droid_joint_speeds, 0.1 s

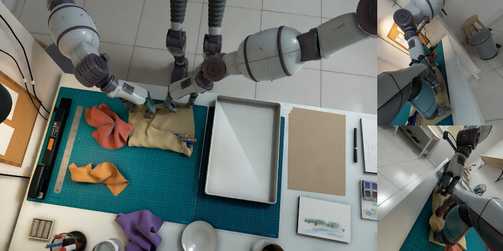R joints 32 41 -34 104 70 -60 -63, 585 -152 27, 24 4 -97, 4 100 6, 38, tips 21 29 153, 30 87 155, 5 88 154. L joints 97 36 -128 113 11 -25 52, 541 6 26, 25 1 -97, -27 96 -6, 34, tips 21 -31 153, 30 -85 155, 6 -86 154. Torso joints 528. Base. Camera 924 78 1038, -29 -3 -96, -14 99 1

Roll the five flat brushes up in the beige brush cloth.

[-0.04, 0.02, 0.00, 0.04, -0.01, 0.02, 0.02, 0.68, 0.000, 0.000, 0.000, 0.000, 0.000, 0.000, 0.000, 0.000, 0.000, -0.03, 0.03, 0.01, 0.05, -0.03, -0.04, -0.01, 0.71, 0.000, 0.000, 0.000, 0.000, 0.000, 0.000, 0.000, 0.000, 0.000, 0.000, 0.000, 0.000, 0.00]
